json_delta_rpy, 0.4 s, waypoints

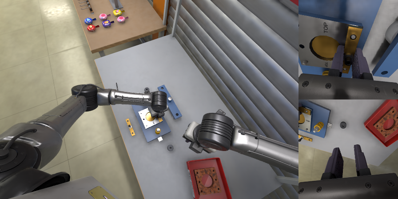R 352 -72 291, 0 0 -100, 0 -100 0, 25. L 440 126 62, 0 0 -100, 84 -54 0, 20. Base. Head 33 66. Camera 210 32 799, 34 22 -91, 54 -84 0

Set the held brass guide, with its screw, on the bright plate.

{"right": {"position": {"x": 0.1, "y": 0.0, "z": 0.0}}, "left": {"position": {"x": 0.0, "y": 0.0, "z": -2.6}, "grip": 0.37}, "head": {"pan": -0.1, "tilt": 0.0}}
